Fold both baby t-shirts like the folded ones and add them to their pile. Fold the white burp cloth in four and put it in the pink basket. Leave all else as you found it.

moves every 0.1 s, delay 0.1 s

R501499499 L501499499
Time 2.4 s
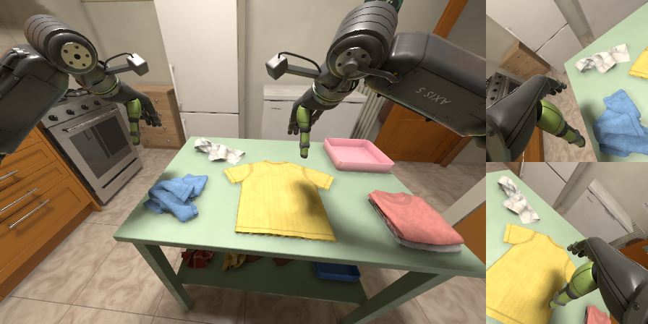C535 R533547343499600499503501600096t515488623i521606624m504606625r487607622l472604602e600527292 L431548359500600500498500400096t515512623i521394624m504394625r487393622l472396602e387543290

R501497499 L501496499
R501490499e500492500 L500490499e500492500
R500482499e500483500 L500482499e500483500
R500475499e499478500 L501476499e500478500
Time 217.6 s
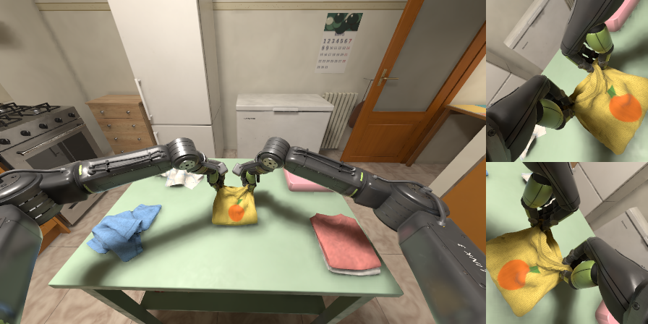C535 R504604359502600495449505586000t516540624i522555626m504552626r488548622l472549609e584567306 L476602359500600498455499410000t516461623i522447627m503454625r488453622l473451609e399556301

R502476486500498501500e508488498 L501479487498502500500
R501477485500498501500e507489498 L501479485498503500500
R501478485499498501500e506491498 L501480483498503500500
R501481483498498501500e506492498 L501481483497503500500
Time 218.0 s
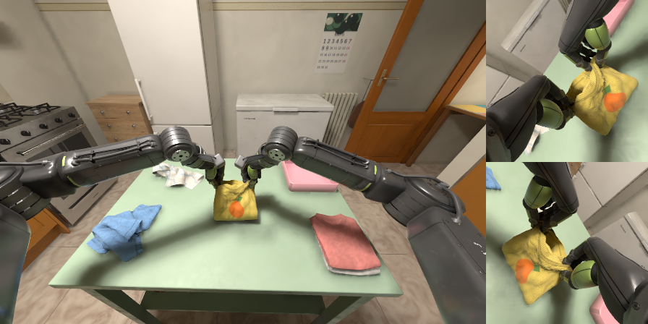C535 R504595354501600496447504584000t516540624i522555626m504552626r488548622l472549609e587562306 L477594353501600496452496412000t516461623i522447627m503454625r488453622l473451609e397551300

R501482481498499501500 L501482482497503499500
R502483480497499500500 L501484480496502500500
R502483479497499500500 L502483479497502500500
R502486478496498500500 L502485479497503500500
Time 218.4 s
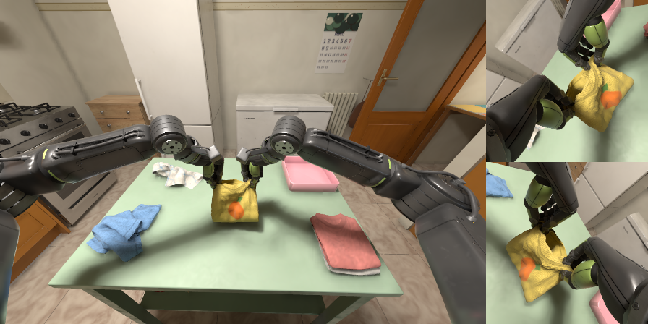C535 R505587346500600492445507583000t516540624i522555626m504552626r488548622l472549609e589558305 L477586345501600491449493414000t516461623i522447627m503454625r488453622l473451609e395547298

R501486478496498500500 L501486479496503500500
R501487478497499500500 L501486479496502499500
R501487478497499500500 L501486478497502499500
R502487477496499500500 L502487478497502500500
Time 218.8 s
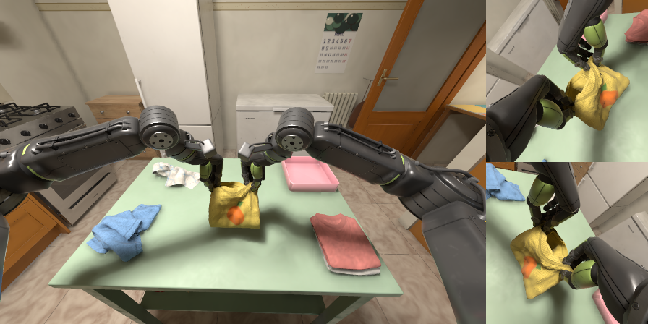C535 R506582337500599487443511582000t516540624i522555626m504552626r488548622l472549609e590556304 L477580336501599486446489416000t516461623i522447627m503454625r488453622l473451609e394545296

R502487477496499500500 L502487479496502500500
R502487477497499500500 L502487479496502500500
R503489479497499500500 L502488479497502500500
R502491482497499500500 L502490482497502499500
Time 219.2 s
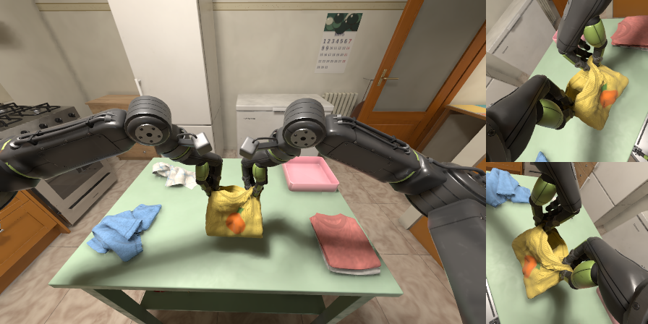C535 R506577327500598483442514580000t516540624i522555626m504552626r488548622l472549609e591553304 L478575327501598482444485419000t516461623i522447627m503454625r488453622l473451609e393542295

R502493486 L502493487
R501496492499500500500
hold
R500499499499500499500 L500499499
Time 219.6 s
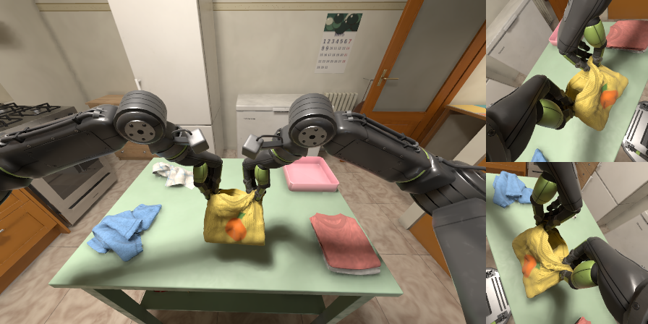C535 R507574322500598480442516580000t516540624i522555626m504552626r488548622l472549609e592552303 L479573323502598480442484420000t516461623i522447627m503454625r488453622l473451609e392541295

hold
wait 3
L501499499
hold
hold
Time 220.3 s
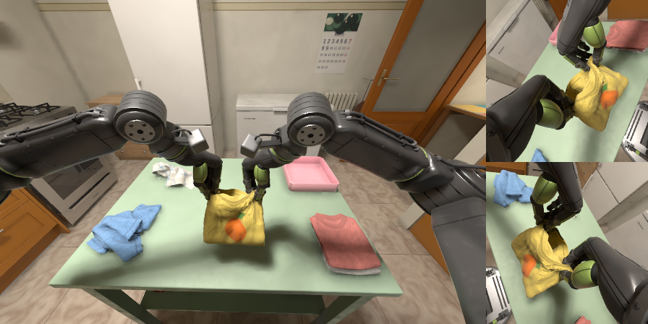C535 R507574322501598480442517579000t516540624i522555626m504552626r488548622l472549609e592551303 L479573323502598479442484420000t516461623i522447627m503454625r488453622l473451609e392541295

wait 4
B500496500
B499487500
B498476500
B496466499
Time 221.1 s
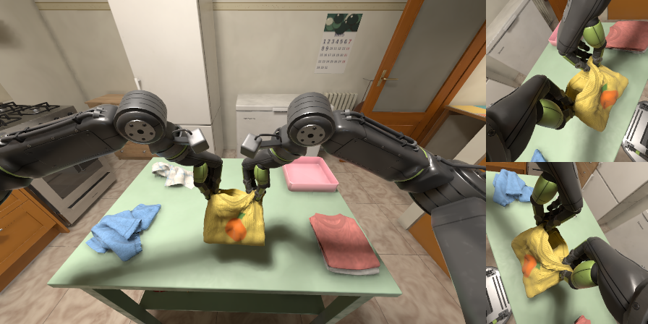C535 R507574322502598479442518579000t516540624i522555626m504552626r488548622l472549609e593551303 L479573323502598479442484420000t516461623i522447627m503454625r488453622l473451609e394541294

L506498498 B495456499
B495448499
B495442499
B494438499
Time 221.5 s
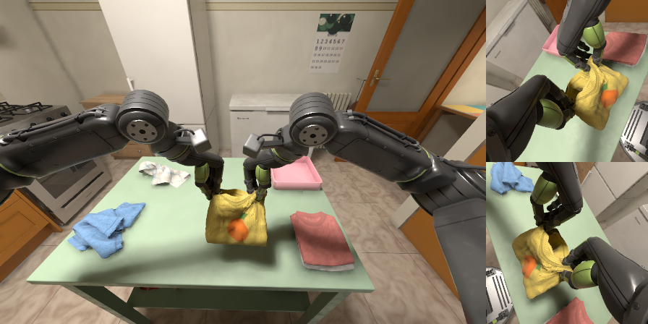C535 R508574322501598480442517580000t516540624i522555626m504552626r488548622l472549609e593551303 L480573323502598479442484420000t516461623i522447627m503454625r488453622l473451609e394541295

B494435499
B494435499
B494436499
B494439499
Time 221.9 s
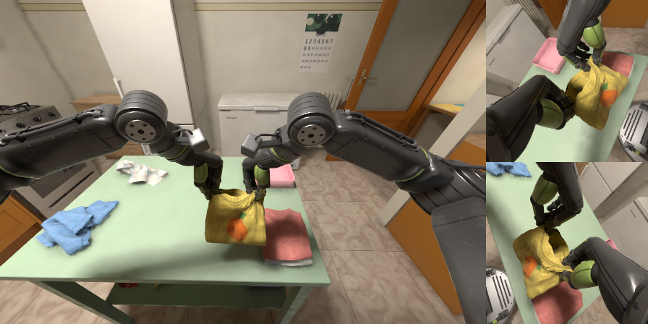C535 R507574322501598480442517579000t516540624i522555626m504552626r488548622l472549609e592551303 L479573323502598479442484420000t516461623i522447627m503454625r488453622l473451609e392541295

B494444499
B495450499
B496458500
B497468500
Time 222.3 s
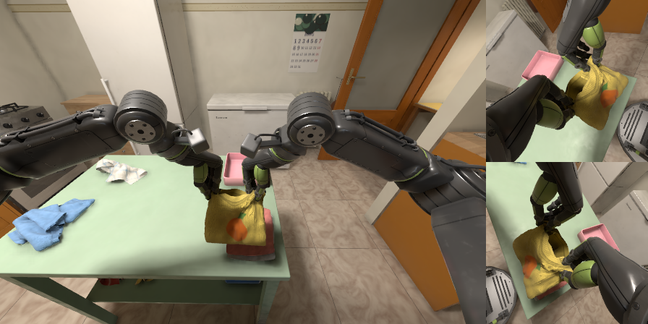C535 R506574322501598480442517579000t516540624i522555626m504552626r488548622l472549609e591551304 L479573323501598479442484420000t516461623i522447627m503454625r488453622l473451609e391541295

B498478500
B499489499
hold
hold
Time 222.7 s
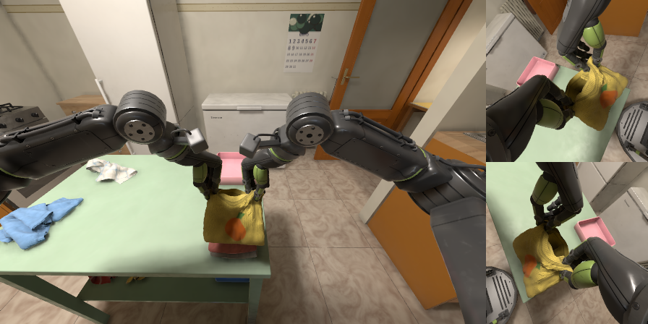C535 R506574322501598480442517579000t516540624i522555626m504552626r488548622l472549609e590551304 L478573323501598479442484420000t516461623i522447627m503454625r488453622l473451609e391541295

hold
hold
hold
hold
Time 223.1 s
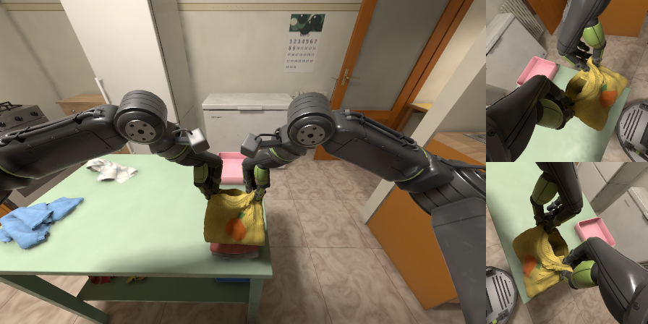C535 R507574322501598480442517580000t516540624i522555626m504552626r488548622l472549609e592551303 L479573323502598479442484420000t516461623i522447627m503454625r488453622l473451609e393541295

hold
hold
hold
R500502500 L500502500
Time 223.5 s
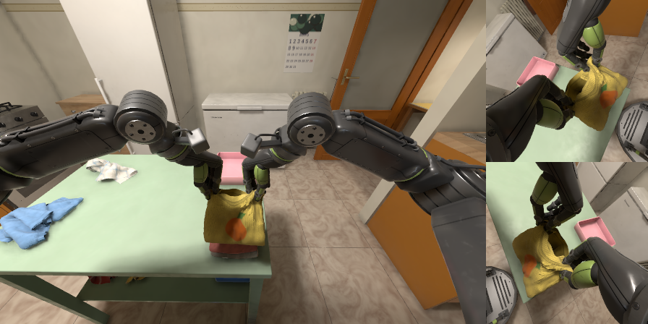C535 R507574322501598480442517579000t516540624i522555626m504552626r488548622l472549609e592551303 L479573323502598479442484420000t516461623i522447627m503454625r488453622l473451609e392541295

R500506501499500500500 L500506501499500500500
R499511503498500500500 L499511502
R499513505 L498514503498500500500
R499514505498499500500 L498515503498500500500
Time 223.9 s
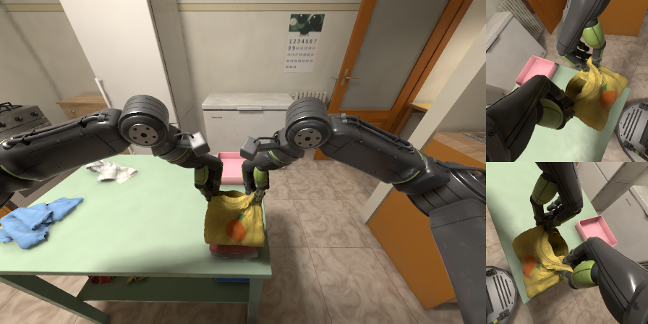C535 R506577323501598478442519579000t516540624i522555626m504552626r488548622l472549609e592553304 L479576324502598478442483420000t516461623i522447627m503454625r488453622l473451609e392543295

R499515505498499500500 L499516504498500500500
R499515505498500500500 L499515504498500500500
R500515506498500500500 L499515505
R500514506 L499514505498499500500
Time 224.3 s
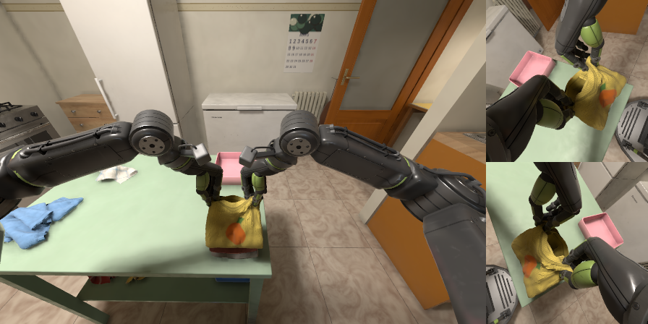C535 R506584326502597475441521578000t516540624i522555626m504552626r488548622l472549609e591557304 L478583326502597475442480421000t516461623i522447627m503454625r488453622l473451609e392546295

R499514506498500500500 L500515505
R500514507497500500500 L500515506498500501500
R500514507497500500500 L500515506497500501500
R500514507497500500500 L500514507497499500500
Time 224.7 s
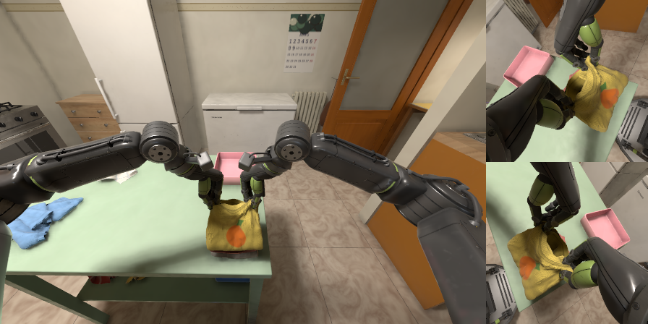C535 R506591329502596472441524577000t516540624i522555626m504552626r488548622l472549609e591561304 L478590328501596472443478421000t516461623i522447627m503454625r488453622l473451609e392550296

R500513507497500500500 L500513508497499500500
R500513508497500500500 L500513508497500500500
R500513508497500500500 L500514508497500500500
R501514508497500500500 L500514508497499500500e505505504
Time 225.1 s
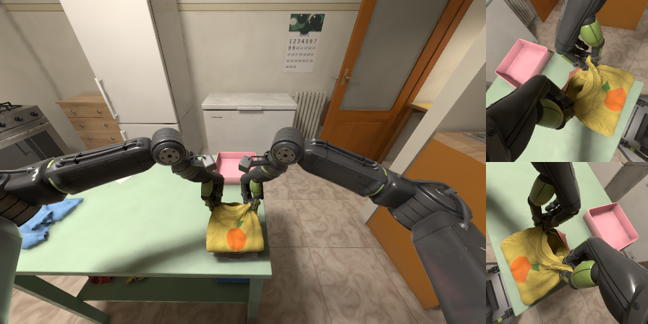C535 R505597332502594467441528576000t516540624i522555626m504552626r488548622l472549609e589564304 L477596332502595467444474422000t516461623i522447627m503454625r488453622l473451609e394553297

R501514508497500500500 L500513508496499500500e505504504
R500513508496500500500 L500513508496499500500e506505505
R500513508495500499500 L501514508495499500500
R500514508495501499500 L501514508495499500500
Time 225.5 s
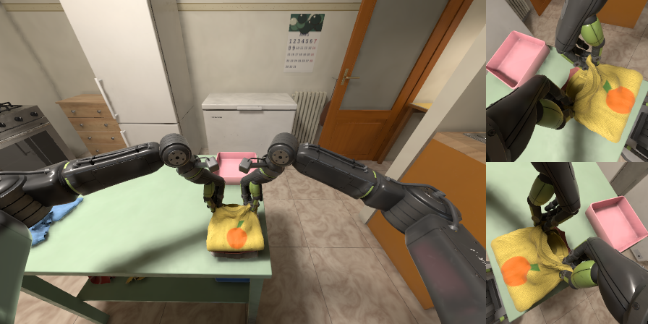C535 R505603336502592462441532574000t516540624i522555626m504552626r488548622l472549609e587567305 L477602336502592462445469423000t516461623i523447627m503454625r488453622l473451609e396555299

R501513508495501499500 L500514508495500500500
R501510506495501500500 L500511506495500500500
R501507504496501500500 L500507504497499500500
R501504502 L500503501
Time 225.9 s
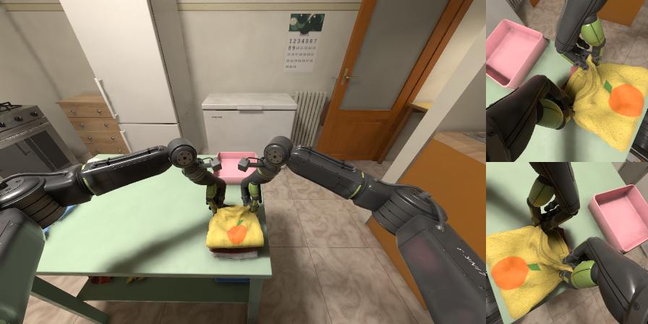C535 R505609339502589454442538572000t516540624i522555626m504552626r488548622l472549609e584570306 L477608339502589454445463425000t516461623i523447627m503454625r488453622l473451609e399559301

L501501499500500500500
R500499499
hold
hold
R500499501t505538478 L500498501t505463480
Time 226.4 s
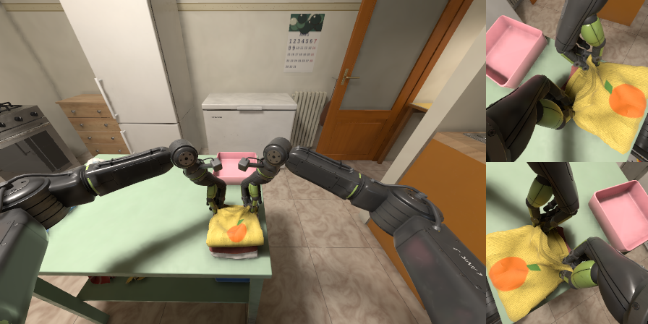C535 R505610340502588453443540572000t516540624i522555626m504552626r488548622l472549609e584571306 L477609339503588454446462425000t516461623i523447627m503454625r488453622l473451609e399559302

R499499502t503528485i498483492m501494495r499504500l499505501 L499498502t503473486i497519491m501503496r499495500l498495501
R499499503t500505497i499501498m500507499r500511500l498512501 L499499503t500495497i498498499m500489499r499487500l498485501
R499499503t499485500i499514499m500515499r499519500l500524501 L499499504t499514501i499485499m500478501r499478500l500479500
R499498503t499480501i498516499m500514499r500516500l501519500 L500499504t500519502i500483499m500482500r500484500l501482500
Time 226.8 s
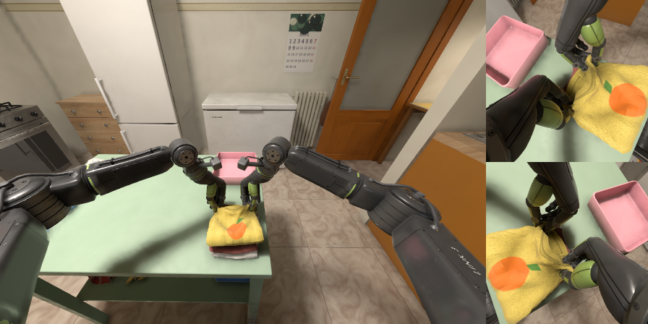C535 R505610341502588453443540572001t516541623i522558626m504557625r487554622l471556610e583570306 L477609341503588453446462425000t515459622i521443627m503449624r487446622l471442610e399559302

R499498503t499478501i499516499m501515500r501509499l502511499 L500499503t500521502i500484498m502481500r501491499l501490499
R499499503t500490501i500506500m500507501r501508500l501505499 L500499502t500510501i500492499m501491500r501494500l501494499
R499499504t500498500 L499499503t500502500i500499499m501496500r501495500
R499499506501500500500 L499498506i500502500
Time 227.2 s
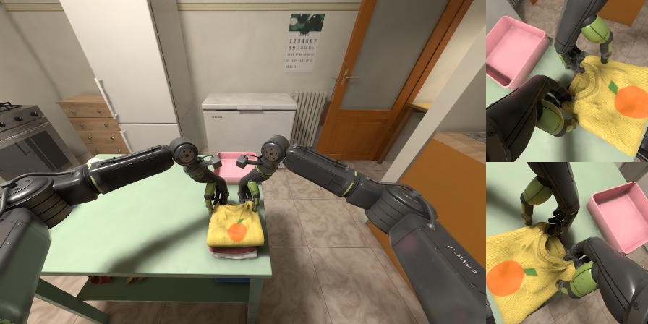C535 R504610343502588453443540572037t515520624i521573625m504572625r488569622l472573610e581570307 L477609342503588453446462425038t515480624i521427625m504428625r487431622l472427609e400559302

R500498509502500500500i500499500 L500498510501500500500t500498500m500501500
R500497515503500500500 L500496514503500500500
R501494518505500500500 L499494518505500501500
R502489516508500500500 L498490517508500501500
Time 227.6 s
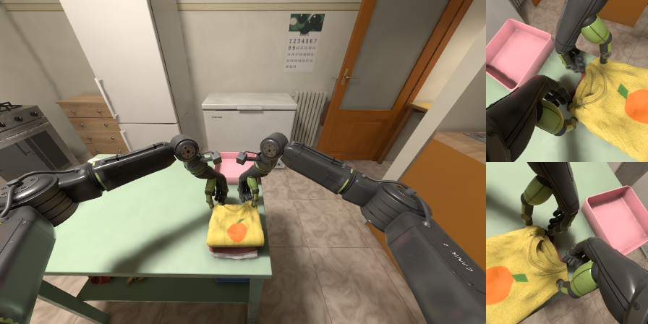C535 R504609348502590456443537573035t515522624i521572625m504572626r488572622l472574610e579569308 L476608348503590456446464424034t515478624i521429625m504429625r488428622l473426609e402559303

R504485511511500500500e506488500 L496486513510499501500
R506482506512501500500e511488498 L492482507512498501500
R507481502511501501500 L489480503512498501500
R507481500510501501500 L488481501510499501500
